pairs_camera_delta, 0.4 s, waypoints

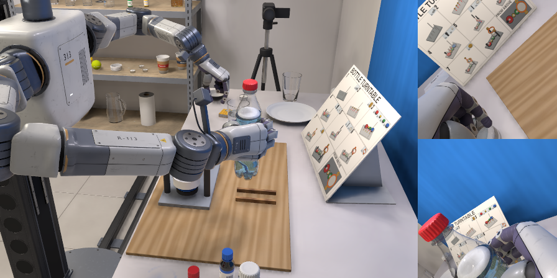R 86 -34 906, 9 -27 96, 100 5 -8, 50, tips 13 15 124, 21 79 125, 3 80 125, -12 81 122, -28 76 109. L 27 -136 1420, 0 89 46, -96 -13 25, 14, tips 15 -26 124, 15 -68 126, 6 -43 74, -9 -40 66, -21 -39 59. Camera 689, 0 -89 -46

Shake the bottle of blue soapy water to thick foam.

R: position x=-4 y=+61 z=+33 rotation rx=+0.1 ry=-3.7 rz=+7.0 grip=-14 thumb thumb_x=+4 thumb_y=+31 thumb_z=-7 index index_x=+0 index_y=-17 index_z=-3 middle middle_x=+1 middle_y=-11 middle_z=-3 ring ring_x=+0 ring_y=-4 ring_z=-1 little little_x=+0 little_y=+0 little_z=+0 | L: position x=-2 y=-2 z=+0 rotation rx=-0.1 ry=+0.5 rz=+0.1 grip=-1 thumb thumb_x=+0 thumb_y=-1 thumb_z=+0 index index_x=+1 index_y=+1 index_z=+0 middle middle_x=+0 middle_y=+0 middle_z=-1 ring ring_x=+0 ring_y=+0 ring_z=-1 little little_x=+1 little_y=+0 little_z=-1
